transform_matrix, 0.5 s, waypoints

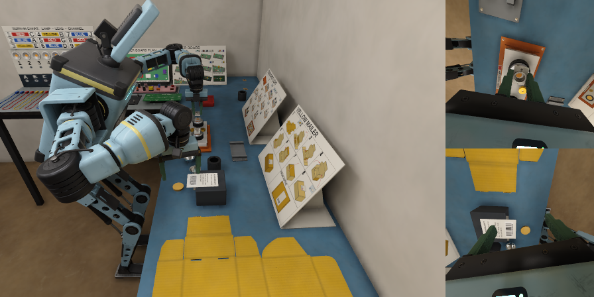R 398 -394 167, -1 -1 -100, -96 -27 1, 102. L 440 180 114, 0 0 -100, 100 -1 0, 27. Base. Camera 485 -1066 700, 6 83 -55, 100 -7 1
right matrix: 0.266 -0.964 -0.009 0.398 -0.964 -0.266 -0.008 -0.394 0.005 0.011 -1.000 0.167; gripper: 0.102
left matrix: 0.005 1.000 0.001 0.440 1.000 -0.005 0.005 0.180 0.005 0.001 -1.000 0.114; gripper: 0.027
base: 0.000 0.000 0.000

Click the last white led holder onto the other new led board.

right matrix: 0.265 -0.964 -0.010 0.398 -0.964 -0.265 -0.007 -0.394 0.004 0.011 -1.000 0.167
left matrix: 0.006 1.000 0.002 0.440 1.000 -0.006 0.003 0.174 0.003 0.002 -1.000 0.108; gripper: 0.000
